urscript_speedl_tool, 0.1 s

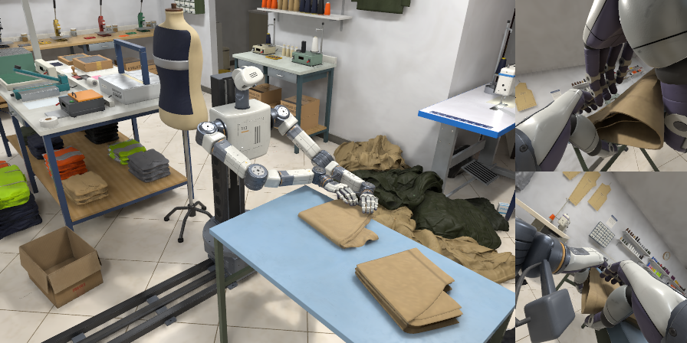R 418 1006 1602, 38 71 -60, 38 -71 -60, 80, tips 15 -1 124, 21 94 125, 4 94 125, -13 95 121, -28 94 108. L 468 1010 1523, -18 49 -85, 10 87 48, 79, tips 15 1 124, 21 -94 126, 4 -94 125, -13 -95 121, -28 -95 107. Base. Camera 1725, 0 46 89, 100 0 0

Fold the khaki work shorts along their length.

speedl(in_tool([-0.004, 0.006, -0.010, 0.00, 0.00, 0.00]), a=5) # right
rq_move(106) # right
set_thumb([0.000, 0.000, 0.000]) # right
set_index([0.000, -0.012, 0.001]) # right
set_middle([0.000, -0.012, 0.001]) # right
set_ring([0.000, -0.013, 0.000]) # right
set_little([0.000, 0.000, 0.000]) # right
speedl(in_tool([-0.002, -0.010, -0.001, 0.00, 0.00, 0.00]), a=5) # left
rq_move(107) # left
set_thumb([0.000, 0.000, 0.000]) # left
set_index([0.000, 0.000, 0.000]) # left
set_middle([0.000, 0.012, 0.000]) # left
set_ring([0.000, 0.000, 0.000]) # left
set_little([0.000, 0.016, -0.001]) # left
set_base([0.000, 0.000, 0.00])
